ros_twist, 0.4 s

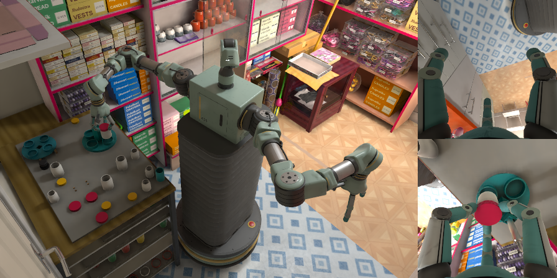R 343 -494 132, 0 0 -100, 31 -95 0, 43, tips 0 -28 145, 27 15 146, -25 14 145. L 50 607 244, 0 0 -100, 0 -100 0, 142, tips 0 82 147, 71 -41 147, -71 -41 147. Base. Camera 948 682 1270, -55 -45 -70, -66 75 3

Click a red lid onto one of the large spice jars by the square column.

right_twist: {linear: {x: -0.001, y: 0.002, z: -0.004}, angular: {x: 0.00, y: 0.00, z: 0.00}}
right_gripper: {position: 0.028}
right_thumb: {thumb_x: 0.000, thumb_y: 0.000, thumb_z: 0.000}
right_index: {index_x: 0.000, index_y: 0.000, index_z: 0.000}
right_middle: {middle_x: 0.000, middle_y: 0.000, middle_z: 0.000}
left_twist: {linear: {x: -0.002, y: 0.001, z: 0.000}, angular: {x: 0.00, y: 0.00, z: 0.00}}
left_gripper: {position: 0.142}
left_thumb: {thumb_x: 0.000, thumb_y: 0.000, thumb_z: 0.000}
left_index: {index_x: 0.000, index_y: 0.000, index_z: 0.000}
left_middle: {middle_x: 0.000, middle_y: 0.000, middle_z: 0.000}
cmd_vel: {linear: {x: 0.000, y: 0.000}, angular: {z: 0.000}}
